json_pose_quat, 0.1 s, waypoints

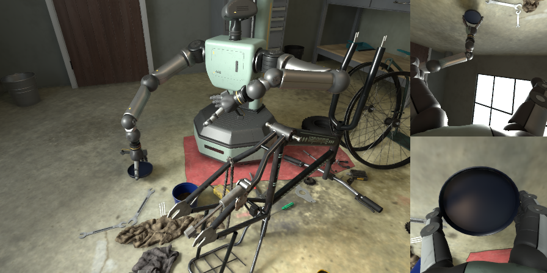R 598 -302 60, 0 0 -100, -82 -57 0, 126, tips 0 -78 143, 23 77 145, 0 79 143, -23 76 145. L 514 127 501, 29 -79 -54, 93 37 -5, 126, tips 0 102 125, 23 -101 129, 0 -101 129, -23 -102 129. Camera 1340 685 1002, -70 -49 -53, -56 83 -2
{"right": {"position": [0.598, -0.302, 0.060], "rotation": [0.001, 0.885, -0.466, -0.001], "gripper": 0.126, "thumb": [0.000, -0.078, 0.143], "index": [0.023, 0.077, 0.145], "middle": [0.000, 0.079, 0.143], "ring": [-0.023, 0.076, 0.145]}, "left": {"position": [0.514, 0.127, 0.501], "rotation": [0.385, 0.484, 0.732, -0.287], "gripper": 0.126, "thumb": [0.000, 0.102, 0.125], "index": [0.023, -0.101, 0.129], "middle": [0.000, -0.101, 0.129], "ring": [-0.023, -0.102, 0.129]}}

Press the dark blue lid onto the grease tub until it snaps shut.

{"right": {"thumb": [0.000, -0.061, 0.149], "index": [0.023, 0.069, 0.147], "middle": [0.000, 0.065, 0.148], "ring": [-0.023, 0.070, 0.147]}, "left": {"index": [0.023, -0.102, 0.128], "middle": [0.000, -0.102, 0.128], "ring": [-0.023, -0.102, 0.130]}}
